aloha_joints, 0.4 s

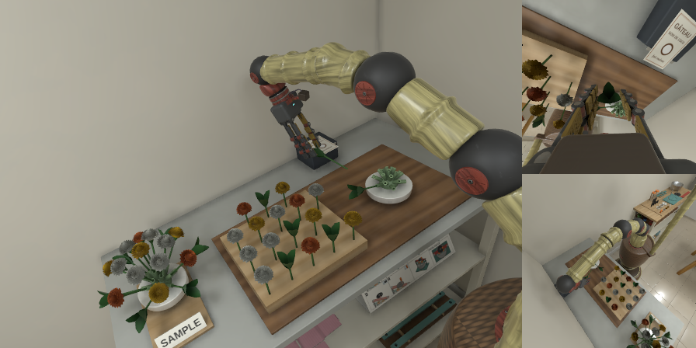R joints -23 50 4 48 -12 99 -22, 697 219 183, -25 -33 -91, 71 -70 5, 44. Torso joints 116. Base. Camera -161 455 761, 81 -5 -59, -21 -96 -20
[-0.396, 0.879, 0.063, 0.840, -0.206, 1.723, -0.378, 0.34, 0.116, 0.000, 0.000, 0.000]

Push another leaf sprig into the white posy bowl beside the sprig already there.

[-0.347, 0.937, 0.089, 0.835, -0.273, 1.718, -0.411, 0.23, 0.116, 0.000, 0.000, 0.000]
